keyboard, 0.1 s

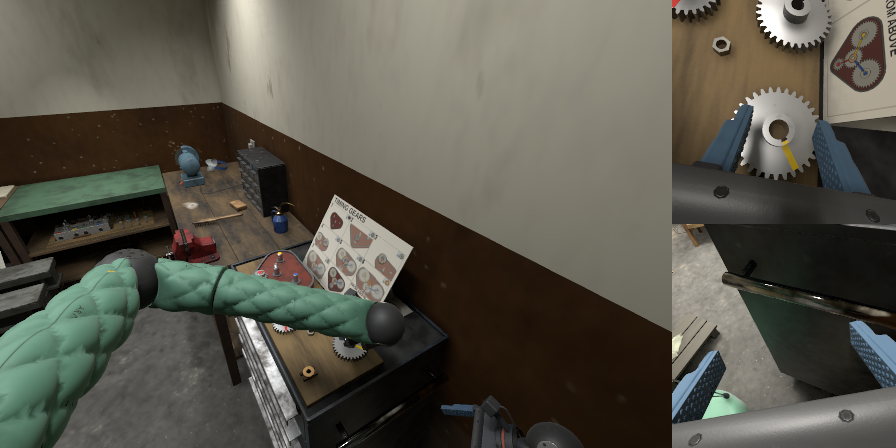R 229 721 349, -72 57 40, 45 -4 89, 110. L 42 649 570, -27 77 58, 91 0 42, 53. Base. Camera 730, 0 49 87, 100 0 0

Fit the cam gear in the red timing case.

-
